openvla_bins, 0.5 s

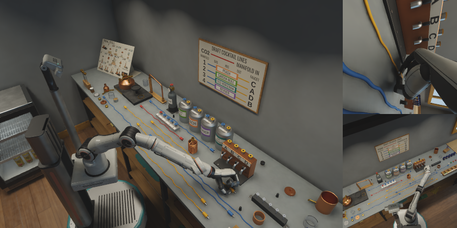R 368 462 1375, 48 87 3, 79 -45 42, 2, tips 24 48 154, 26 83 156, 9 61 97, -14 57 87, -30 57 78. Base. Camera 2029, -6 -79 -61

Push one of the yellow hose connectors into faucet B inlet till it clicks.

127 94 98 128 128 128 0 127 126 129 128 129 130 128 129 123 127 129 124 127 129 124 128 128 128
